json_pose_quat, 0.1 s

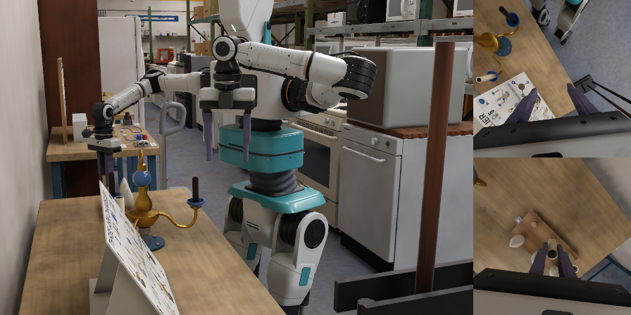R 380 -453 107, 0 0 -100, 26 -97 0, 24. L 380 260 329, 0 0 -100, -71 71 0, 78. Base. Camera 1129 1210 597, -62 -76 -22, -77 63 0
{"right": {"position": [0.380, -0.453, 0.107], "rotation": [0.000, 0.992, 0.129, 0.002], "gripper": 0.024}, "left": {"position": [0.380, 0.260, 0.329], "rotation": [0.000, -0.382, 0.924, -0.001], "gripper": 0.078}, "base": [0.000, 0.000, 0.000]}

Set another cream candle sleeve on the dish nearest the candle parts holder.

{"right": {"position": [0.385, -0.440, 0.152], "rotation": [0.000, 0.992, 0.130, 0.000], "gripper": 0.018}, "left": {"position": [0.380, 0.259, 0.329], "rotation": [0.001, -0.382, 0.924, -0.002]}}
